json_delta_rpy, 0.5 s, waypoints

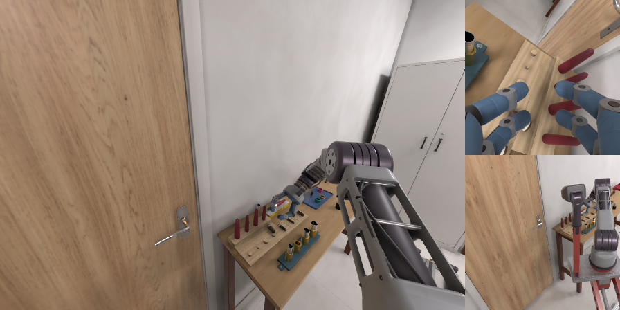R 860 -5 124, -35 70 -63, 45 71 54, 29, tips 18 -22 146, 18 22 147, -18 22 146, -18 -22 147. Base. Camera 279 191 617, 94 1 -34, 1 -100 0

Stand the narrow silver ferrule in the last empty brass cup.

{"arm": {"position": {"x": 62.6, "y": 15.8, "z": 2.8}, "rotation": {"roll": -17.2, "pitch": -21.2, "yaw": 24.0}, "thumb": {"thumb_x": 0.0, "thumb_y": 0.6, "thumb_z": -0.1}, "index": {"index_x": 0.0, "index_y": 0.1, "index_z": 0.0}, "middle": {"middle_x": 0.0, "middle_y": 0.3, "middle_z": 0.6}, "ring": {"ring_x": 0.0, "ring_y": 0.4, "ring_z": -0.6}}, "base": {"forward": 0.1, "left": -0.1, "turn_left": 0.0}}
